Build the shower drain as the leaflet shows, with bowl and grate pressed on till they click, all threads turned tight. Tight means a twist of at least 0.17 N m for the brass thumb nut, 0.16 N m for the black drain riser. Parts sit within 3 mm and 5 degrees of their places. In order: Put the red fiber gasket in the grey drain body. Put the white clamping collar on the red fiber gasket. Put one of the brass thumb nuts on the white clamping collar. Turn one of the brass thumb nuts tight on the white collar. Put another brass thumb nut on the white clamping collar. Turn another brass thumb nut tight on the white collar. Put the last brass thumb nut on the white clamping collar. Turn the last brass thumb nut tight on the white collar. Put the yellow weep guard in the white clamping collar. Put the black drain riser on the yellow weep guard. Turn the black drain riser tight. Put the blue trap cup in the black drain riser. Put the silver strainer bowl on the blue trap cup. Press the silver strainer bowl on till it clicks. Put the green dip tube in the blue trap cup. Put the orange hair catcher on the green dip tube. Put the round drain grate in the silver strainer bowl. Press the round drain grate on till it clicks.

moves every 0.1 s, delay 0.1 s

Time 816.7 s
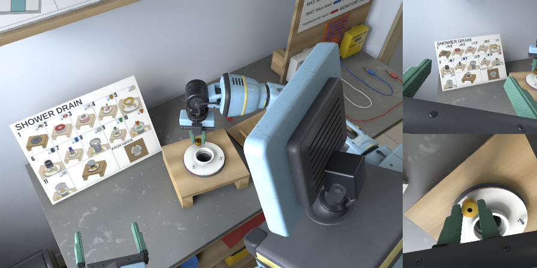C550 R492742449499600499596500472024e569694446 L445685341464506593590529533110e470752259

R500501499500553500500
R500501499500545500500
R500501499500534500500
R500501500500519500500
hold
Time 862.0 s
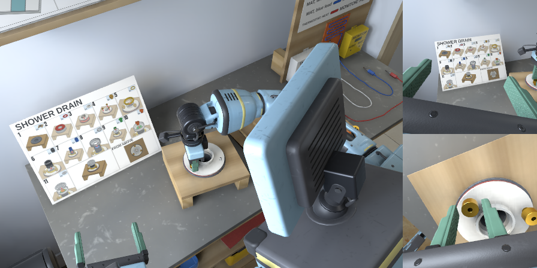C550 R489742425500600498465501594035e564691442 L445685341464506593590529533110e470752259

R500500500500445500500
R500501500500445499500
R500500500500446499500
R499500500500446500500
R500500500500445500500
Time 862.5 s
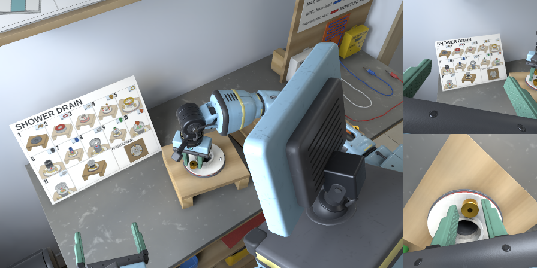C550 R489742425500600499400500508035e563692442 L445685341464506593590529533110e470752259

R500500500499445500500
R500500500499445500500
R500500500500445500500
R500500500501445500500
R500500500500447500500
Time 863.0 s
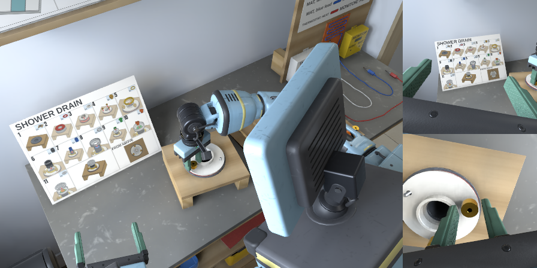C550 R489742425499600499443499418035e564693442 L445685341464506593590529533110e470752259

R500500499500455499500
R500500500500466500500
R500500500500482500500
R500500500500494500500
hold
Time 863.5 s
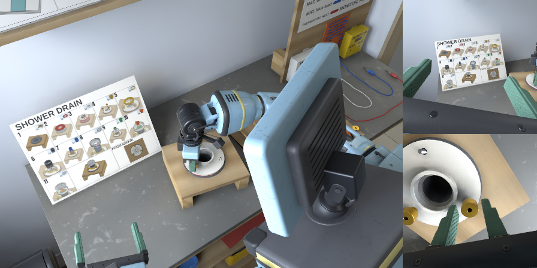C550 R489742425500600498492498400035e563694442 L445685341464506593590529533110e470752259

hold
R500500500500501500465
hold
hold
hold
R500500500500502500500
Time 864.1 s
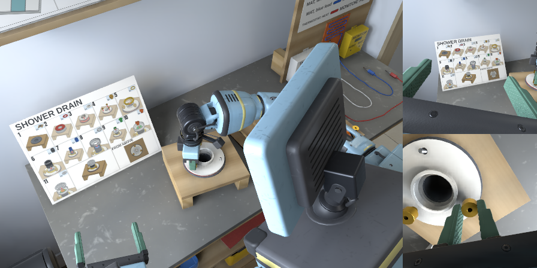C550 R489742425499600499492498400022e563694442 L445685341464506593590529533110e470752259

R500500500500514500500
R500500500500529500500
R500500500500542500500
R500500500500551500500
R500500500500554500500e501496500
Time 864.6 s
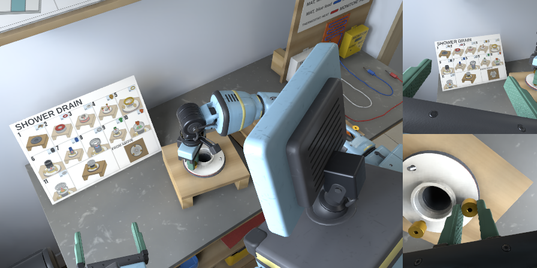C550 R489742425500600499445499416022e563694442 L445685341464506593590529533110e470752259

R500500500500555500500
R500500500500555500500
R500500500500555500500
R500500500500555500500
R500500500500555500500
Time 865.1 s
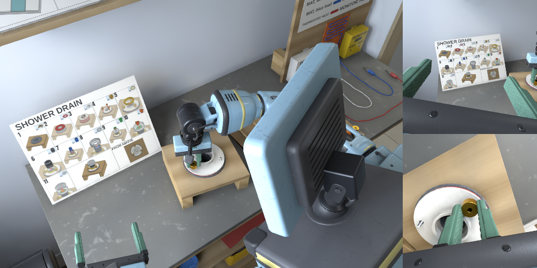C550 R489742425500600498400500495022e564692442 L445685341464506593590529533110e470752259

R500500500501555500500e500493499
R500500500501555500500
R500500500500554500500
R500500500500554500500
R500500500500555500500
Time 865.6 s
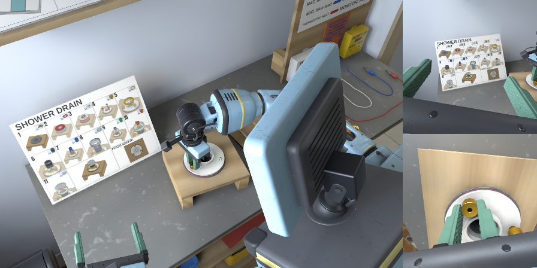C550 R489742425500600498453501588022e564690442 L445685341464506593590529533110e470752259

R500500500500555500500
R500500500501555500500
R500500500501555500500
R500500500501555500500
R500500500501555500500e501493499
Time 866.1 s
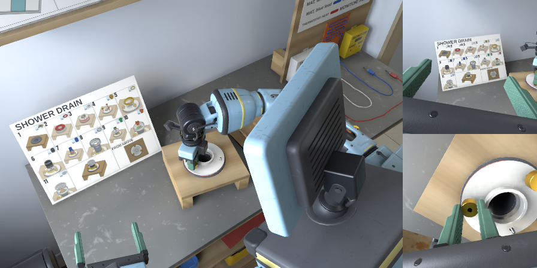C550 R489742425500600498553502585022e564689441 L445685341464506593590529533110e470752259

R500500500501555500500
R500500500501555500500
R500500500500555500500
R500500500500555500500
R500500500500555500500
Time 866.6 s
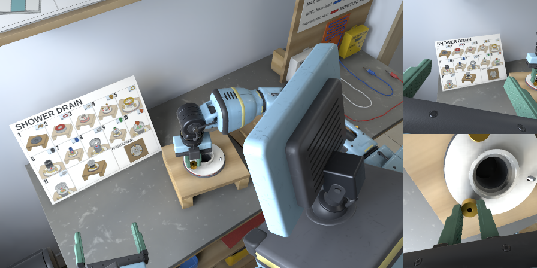C550 R489742425500600498600500507022e564687441 L445685341464506593590529533110e470752259

R500500500500553500500
R500500501500545500500
R500500501501534500500
R500500501501519500500
hold
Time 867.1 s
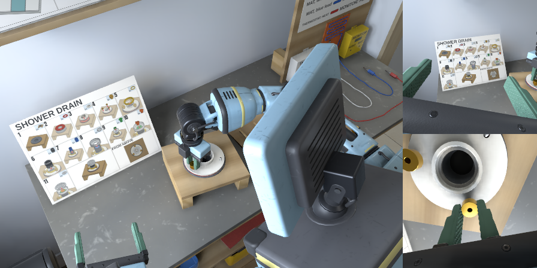C550 R489742425500600498566499425022e564685441 L445685341464506593590529533110e470752259

hold
R500500500500500500513
hold
hold
hold
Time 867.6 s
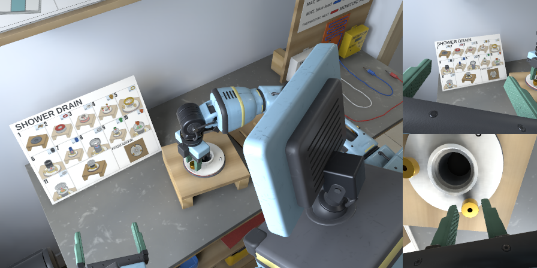C550 R489742425500600498565499424035e564685441 L445685341464506593590529533110e470752259

R500500500500497500500
R500500500500485500500
R500500500500471500500
R500500500500458500500e500500501
R500501500500450500500
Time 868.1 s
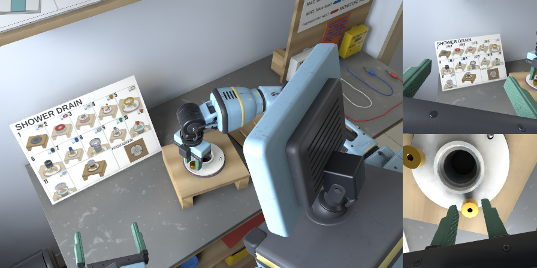C550 R489742425500600498580499440035e564685441 L445685341464506593590529533110e470752259

R500500500500446500500
R500500500500445500500
R500500500500445500500
R500500500500445500500
R500500500500446500500
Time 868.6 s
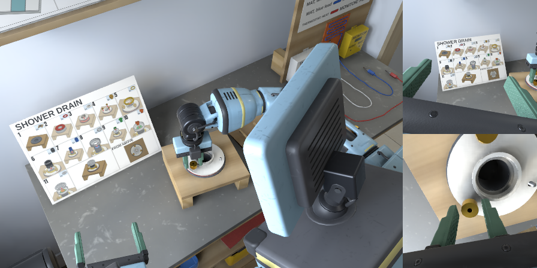C550 R489742425500600499589501545035e564688441 L445685341464506593590529533110e470752259

R500500500500446500500
R500500500500445500500
R500500500500445499500
R500500500500445499500
R500501499500445500500
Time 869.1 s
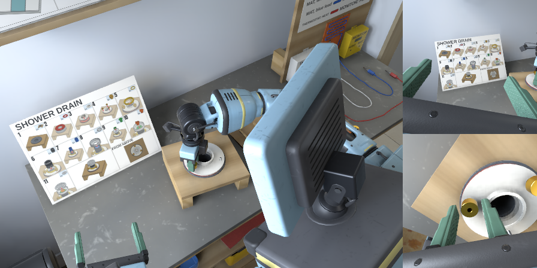C550 R489742425500600499517501599035e564690441 L445685341464506593590529533110e470752259

R500501500500445500500
R500500500500445500500
R500499500499445500500
R500500500499446500500
R500501500500446500500
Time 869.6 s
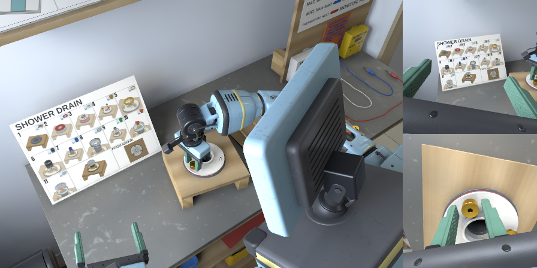C550 R489742425500600498423501564035e564692442 L445685341464506593590529533110e470752259

R500500500500445500500
R500500500500445500500
R500500500500445500500
R500500500500445499500
R500500500500445500500
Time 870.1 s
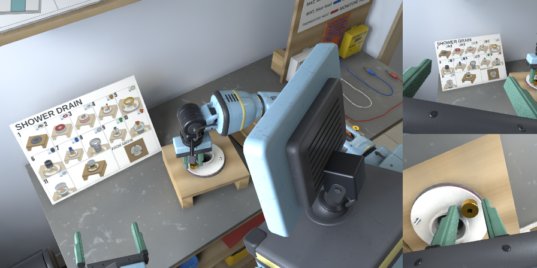C550 R489742425499600498410499457035e563694442 L445685341464506593590529533110e470752259

R500500500500445500500
R500500500500447500500
R500500499500455500500
R500500500500466500500
R500500501500482500500
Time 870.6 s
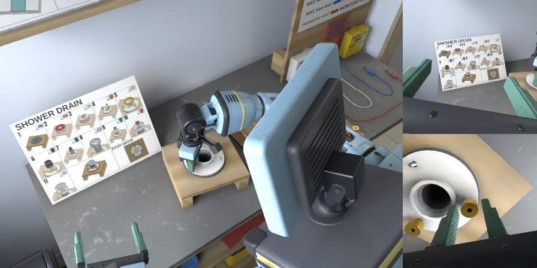C550 R489742424499600498482498402035e564694442 L445685341464506593590529533110e470752259

R500500500500494500500
hold
hold
R500500500500501500465
hold
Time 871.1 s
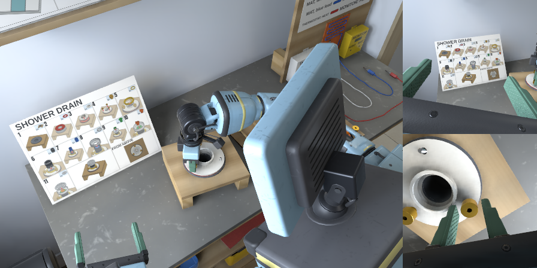C550 R489742425499600498492498400035e564694442 L445685341464506593590529533110e470752259

hold
hold
R500500500500502500500e501496500
R500500500500514500500
R500500500500529500500
